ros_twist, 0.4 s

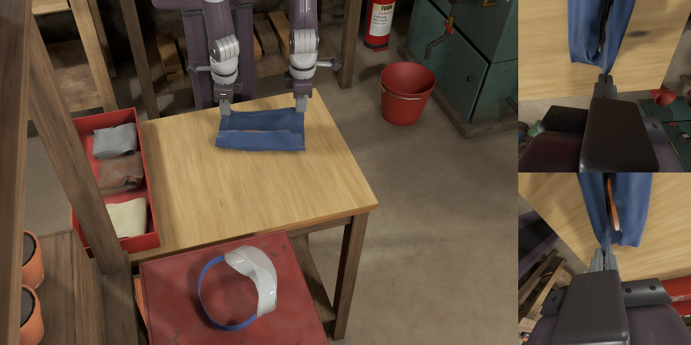R 404 -74 885, -11 -4 -99, 96 -27 -10, 6. L 465 130 899, -5 2 -100, -97 23 5, 2. Base. Camera 1555 -219 1874, -66 14 -74, 23 97 -3

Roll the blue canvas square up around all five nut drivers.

right_twist: {linear: {x: 0.053, y: -0.015, z: 0.008}, angular: {x: -0.01, y: 0.03, z: -0.03}}
right_gripper: {position: 0.007}
left_twist: {linear: {x: 0.065, y: -0.017, z: 0.009}, angular: {x: -0.01, y: 0.03, z: -0.06}}
left_gripper: {position: 0.000}
cmd_vel: {linear: {x: 0.000, y: 0.000}, angular: {z: 0.000}}
